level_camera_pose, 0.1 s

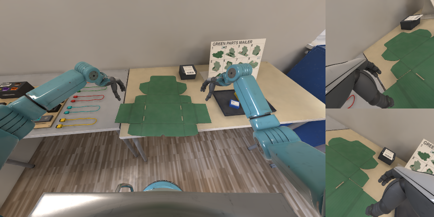R 252 456 469, -21 97 -13, -2 13 99, 73, tips 15 3 125, 21 91 126, 4 91 125. L -248 455 470, 20 97 -12, -3 -12 -99, 73, tips 15 -3 125, 21 -91 126, 4 -91 125. Base. Head 0 52. Camera 1370, 0 79 62, 100 0 0
R563614367479597487498513599073t500500500i500500500m500500500 L438614367520597488497488401073t500500500i500500500m500500500 B500500500 E500500

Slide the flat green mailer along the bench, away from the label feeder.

R563619367479597487498513599073i500499499 L438619368521597488497488401073i500501499
